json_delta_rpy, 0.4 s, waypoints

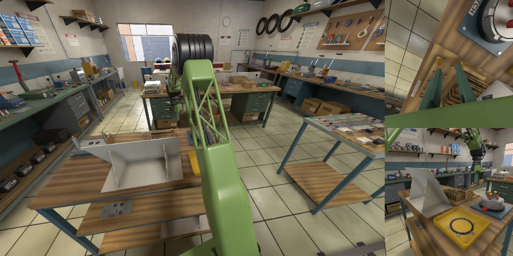R 900 -49 132, 0 0 -100, -85 -53 0, 28. Base. Head -22 32. Camera 23 161 623, 78 -31 -54, -37 -93 0

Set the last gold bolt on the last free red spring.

{"arm": {"position": {"x": 20.9, "y": 26.6, "z": -40.9}, "rotation": {"roll": 0.0, "pitch": 0.1, "yaw": 36.1}}, "base": {"forward": 0.0, "left": -0.1, "turn_left": 0.0}}
